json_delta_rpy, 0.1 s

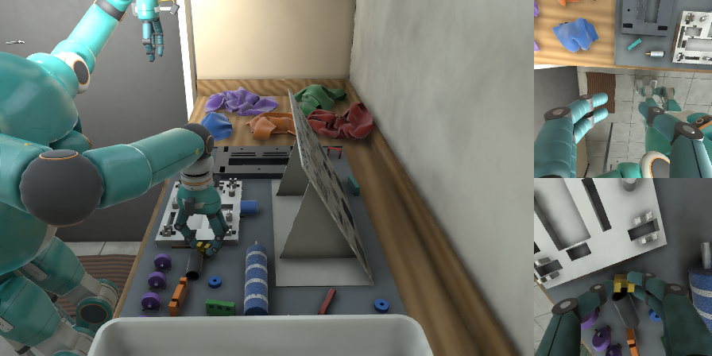R 460 -166 38, 0 -1 -100, 95 -31 0, 19, tips 0 -19 145, 12 14 145, -12 20 147. L 287 333 320, 0 0 -100, 0 -100 0, 42, tips 0 30 145, 12 -29 146, -12 -29 146. Base. Camera 584 -901 606, 1 87 -49, 100 -2 0

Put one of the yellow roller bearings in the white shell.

{"right": {"grip": 0.03, "middle": {"middle_x": 0.0, "middle_y": -1.1, "middle_z": 0.1}}, "left": {"grip": 0.34}}
